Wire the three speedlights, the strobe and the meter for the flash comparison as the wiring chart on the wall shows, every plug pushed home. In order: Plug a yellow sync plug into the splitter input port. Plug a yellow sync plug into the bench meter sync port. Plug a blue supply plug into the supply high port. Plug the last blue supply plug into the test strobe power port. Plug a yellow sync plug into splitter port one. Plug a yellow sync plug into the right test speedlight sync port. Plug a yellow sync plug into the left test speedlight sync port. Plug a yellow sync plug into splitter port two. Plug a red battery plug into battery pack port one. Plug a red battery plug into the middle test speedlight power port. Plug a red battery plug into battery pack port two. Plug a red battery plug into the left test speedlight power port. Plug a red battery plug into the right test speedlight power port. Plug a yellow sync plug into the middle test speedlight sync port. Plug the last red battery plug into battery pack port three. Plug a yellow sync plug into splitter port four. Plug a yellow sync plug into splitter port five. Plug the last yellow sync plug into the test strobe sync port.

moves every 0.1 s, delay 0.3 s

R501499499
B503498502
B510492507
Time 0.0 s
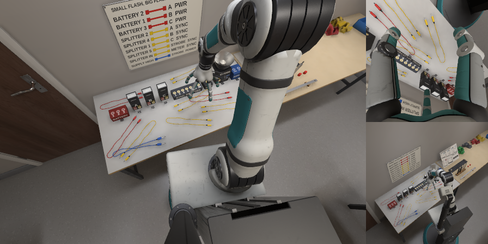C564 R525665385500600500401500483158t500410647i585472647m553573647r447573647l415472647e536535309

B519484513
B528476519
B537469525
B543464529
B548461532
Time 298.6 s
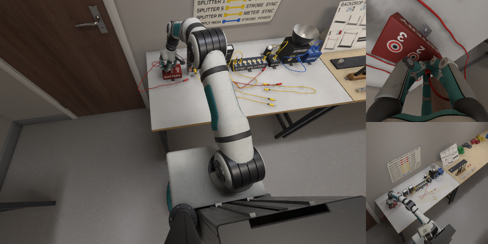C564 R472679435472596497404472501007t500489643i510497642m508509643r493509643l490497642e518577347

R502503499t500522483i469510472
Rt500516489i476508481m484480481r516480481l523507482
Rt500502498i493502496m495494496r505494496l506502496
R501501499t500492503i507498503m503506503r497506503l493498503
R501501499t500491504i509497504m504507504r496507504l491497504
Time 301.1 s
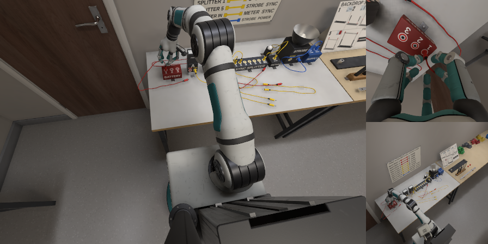C564 R475662434473596500404473506039t500472647i527491647m516522647r484522647l474491647e520567342

R518519484501531498500t500506500i495502500m496495500r504495500l505501500
R518522484501532499500t500506500i495501500m496495500r504495500l505501500
R518525484502532500500t500506500i494501500m496495500r504495500l505502500
R518529483503532501500t500506499i494502499m496495499r504495499l505502499
R517531484503531502500t500506499i494502499m496494499r504495499l506502499
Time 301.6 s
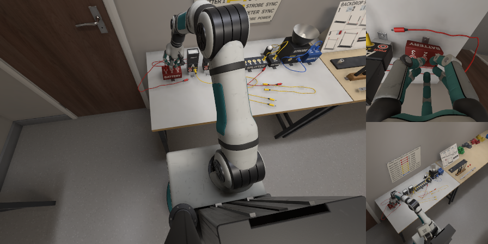C564 R485666428482597513419477554024t500481647i521494647m512516647r488516647l480493647e522556334

R514528487502525503500t500506500i495502500m496495500r504495500l505502500
R510523491501518503500t500505500i496501500m497495500r503496500l504501500
R506513495501510501500t500505500i495502500m495494501r504495500l505501500
Rt500505499i494502499m495494501r505493501l506502499
Ri492502500l507502499
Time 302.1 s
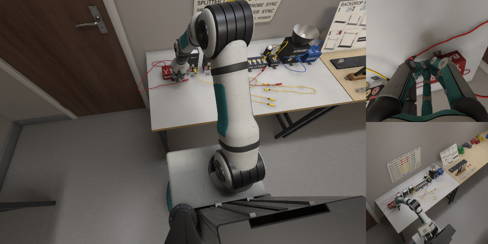C564 R494681420490596525460473588007t500490647i513496647m507509647r493510647l487496647e523553332

R501498499i491502501l509503501
R501500499t500506497i491502497m494492495r506492495l509503498
R501508499t500507497i491503493m493490495r508490495l509503494
R502516499m493491495r507491495
R502516499l508503493
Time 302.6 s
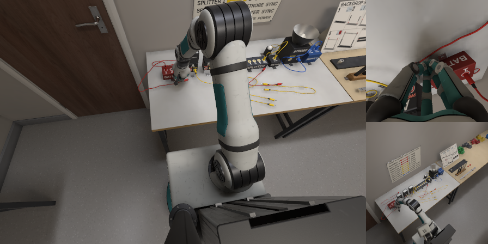C564 R495684419491596527468472591003t500492649i512496651m506508652r494508652l488496651e522554332

R501512499499501501500t500505497i492503494m494492495r506492495l507502494
Rt500512493i483505489m488483489r512484489l516505489
R501503498500501500500t500523484i467510475m476469474r523469474l533509475
R499502494500506500500t500532474i456513458m468458455r531458455l543513459
R498502490500512500500t500532473i456514456m468457452r531458453l543513457
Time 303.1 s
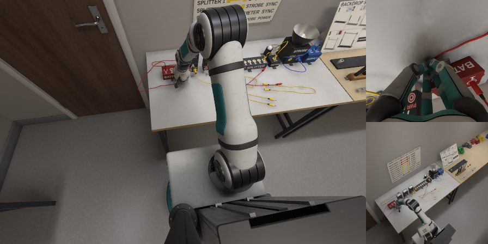C564 R495691419491596526468472591000t500494648i512497649m506507651r494507651l488497649e522557335

R497501486500515500500
R495501484500516500500t500530474i458513457r531458453
R495501484500516499500
R496501487500515499500
R498501491499510500500
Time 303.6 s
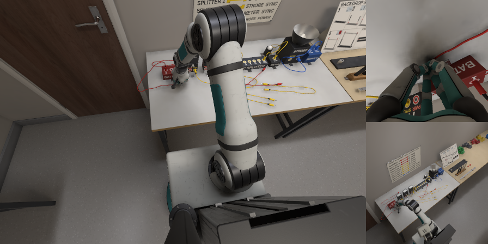C564 R494691416494596527482472594000t500497646i509498648m505505651r495505650l490497647e520556333

R501500495t500530475i458513458m470459455r530460455l541513459
R501495498t500520484i468510471m476469470r523469470l532510472
R501489498t500509494i481506488m489485488r511486488l519506489
R501482499t500495500i498500498m500501495r500502495l502501498
R501480499t500490501i503499499m503505496r497506496l497499499
